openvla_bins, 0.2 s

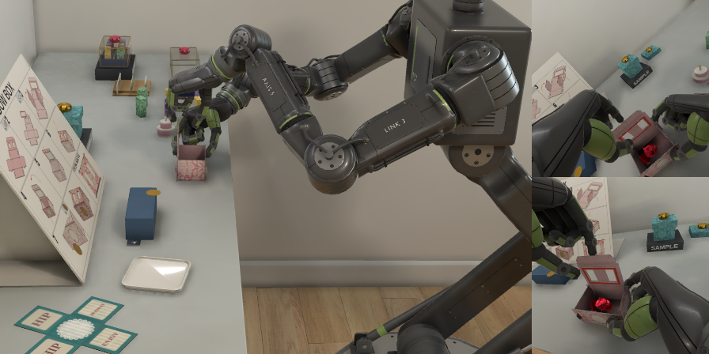R -149 -56 1880, -6 90 -44, -100 -7 -2, 31, tips 16 20 124, 14 89 125, 6 45 63, -10 43 56, -22 42 51. L -165 -118 1802, -19 86 47, 97 24 -5, 18, tips 15 -23 125, 15 -70 125, 6 -44 74, -9 -40 66, -21 -39 60. Base. Camera 1576, 4 -91 -41

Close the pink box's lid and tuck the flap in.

128 128 128 128 128 128 44 128 128 128 128 128 128 128 128 128 128 128 128 128 128 128 127 136 131 129 133 108 49 128 128 128 128 128 128 128 128 128 128 128 128 128 128 128 128 128 128
